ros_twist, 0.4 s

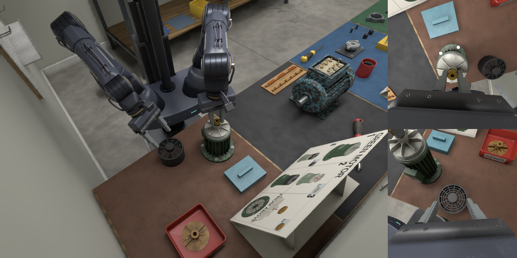R 436 -173 116, 42 31 -85, 59 -81 0, 70. L 510 17 174, 0 0 -100, -19 -98 0, 24. Base. Camera 976 -234 795, -59 21 -78, 43 90 -9

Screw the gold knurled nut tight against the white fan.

right_twist: {linear: {x: 0.000, y: 0.000, z: 0.000}, angular: {x: 0.00, y: 0.00, z: 0.00}}
right_gripper: {position: 0.070}
left_twist: {linear: {x: -0.002, y: -0.001, z: 0.000}, angular: {x: 0.00, y: 0.00, z: 1.77}}
left_gripper: {position: 0.037}
cmd_vel: {linear: {x: 0.000, y: 0.000}, angular: {z: 0.000}}
